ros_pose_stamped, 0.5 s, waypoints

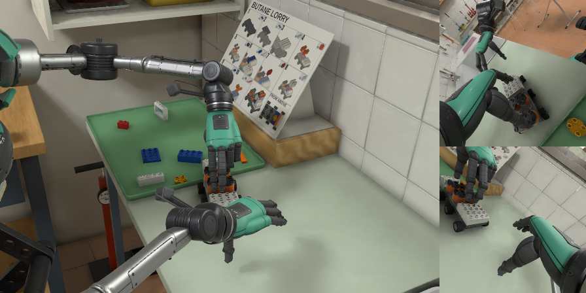R 567 -95 65, 26 29 -92, 77 52 38, 96, tips 15 -12 123, 21 106 124, 4 106 125, -13 107 122, -28 104 102. L 530 101 90, 0 -1 -100, 6 100 -1, 96, tips 16 12 123, 23 -102 125, 6 -103 125, -10 -40 66, -21 -39 60. Base. Camera 391 -802 674, 14 86 -49, 99 -16 1
right_pose: {position: {x: 0.5671, y: -0.0952, z: 0.0646}, orientation: {x: 0.453, y: 0.869, z: 0.191, w: 0.051}}
right_gripper: {position: 0.0960}
right_thumb: {thumb_x: 0.0150, thumb_y: -0.0120, thumb_z: 0.1231}
right_index: {index_x: 0.0211, index_y: 0.1057, index_z: 0.1242}
right_middle: {middle_x: 0.0040, middle_y: 0.1064, middle_z: 0.1253}
right_ring: {ring_x: -0.0125, ring_y: 0.1067, ring_z: 0.1216}
right_little: {little_x: -0.0281, little_y: 0.1044, little_z: 0.1022}
left_pose: {position: {x: 0.5299, y: 0.1012, z: 0.0899}, orientation: {x: 0.030, y: 1.000, z: -0.006, w: 0.002}}
left_gripper: {position: 0.0960}
left_thumb: {thumb_x: 0.0159, thumb_y: 0.0120, thumb_z: 0.1231}
left_index: {index_x: 0.0227, index_y: -0.1020, index_z: 0.1255}
left_middle: {middle_x: 0.0061, middle_y: -0.1035, middle_z: 0.1253}
left_ring: {ring_x: -0.0099, ring_y: -0.0404, ring_z: 0.0662}
left_little: {little_x: -0.0211, little_y: -0.0393, little_z: 0.0598}
base: {forward: 0.0000, left: 0.0000, turn_left: 0.000}

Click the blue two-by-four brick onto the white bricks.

right_pose: {position: {x: 0.5671, y: -0.0952, z: 0.0645}, orientation: {x: 0.453, y: 0.869, z: 0.191, w: 0.051}}
right_ring: {ring_x: -0.0126, ring_y: 0.1067, ring_z: 0.1216}
left_pose: {position: {x: 0.5250, y: 0.1335, z: 0.1070}, orientation: {x: -0.078, y: 0.997, z: -0.006, w: 0.002}}
left_gripper: {position: 0.0862}
left_thumb: {thumb_x: 0.0155, thumb_y: 0.0044, thumb_z: 0.1242}
left_index: {index_x: 0.0238, index_y: -0.0986, index_z: 0.1257}
left_middle: {middle_x: 0.0061, middle_y: -0.0977, middle_z: 0.1253}
left_ring: {ring_x: -0.0099, ring_y: -0.0404, ring_z: 0.0663}
left_little: {little_x: -0.0208, little_y: -0.0394, little_z: 0.0599}
